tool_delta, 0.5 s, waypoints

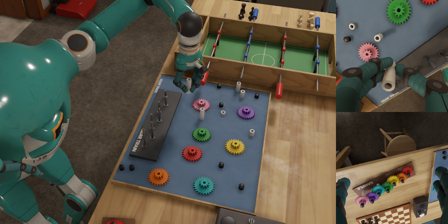R -332 701 455, 26 96 11, 36 -20 91, 126, tips 0 -75 146, 12 74 147, -12 74 147. L 68 803 948, 2 100 1, -85 3 -53, 5, tips 0 12 145, 12 -6 146, -12 -13 146. Base. Camera 952, 0 70 72, 100 0 0

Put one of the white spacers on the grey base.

L539643486500501569495t500498499i500501500m500503499 B500500500
